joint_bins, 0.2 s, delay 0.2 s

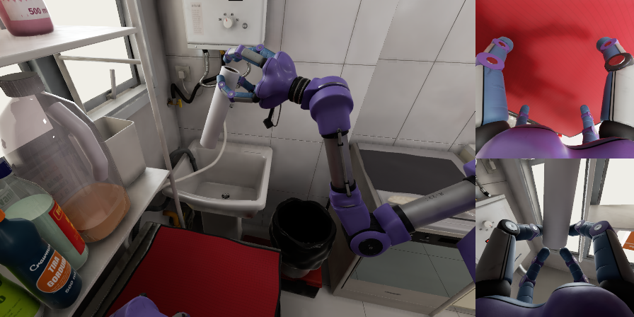R joints 43 -16 116 -7 -70 -20, 744 -261 1468, 96 -24 13, 5 62 79, 50, tips 0 -41 178, 43 3 178, 0 29 173, -29 0 173. L joints 49 0 55 48 -131 137, 736 258 892, 0 0 -100, 0 -100 0, 195, tips 0 110 179, 110 0 179, 0 -110 179, -110 0 179. Camera 523 319 1626, 27 -76 -60, -94 -33 0

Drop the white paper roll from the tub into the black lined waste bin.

114 132 139 119 120 138 46 128 128 128 128 128 128 128 128 128 128 128 128 128 128 128 128 128 128 255 128 128 128 128 128 128 128 128 128 128 128 128
